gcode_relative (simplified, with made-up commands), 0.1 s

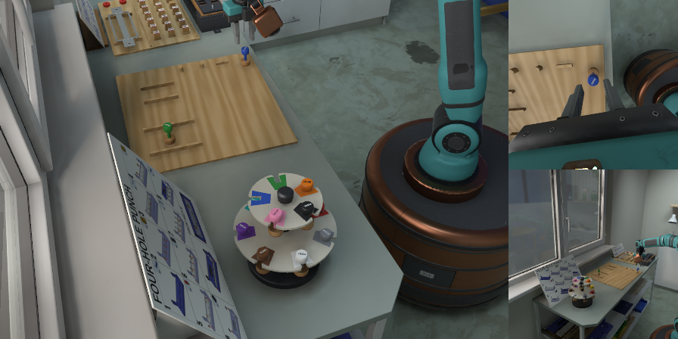R 597 -399 100, 0 0 -100, -100 -8 0, 37. Camera 1050 970 956, -23 -67 -70, -94 35 -2

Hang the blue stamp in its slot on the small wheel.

G91 G1 X0.0 Y0.0 Z-4.0
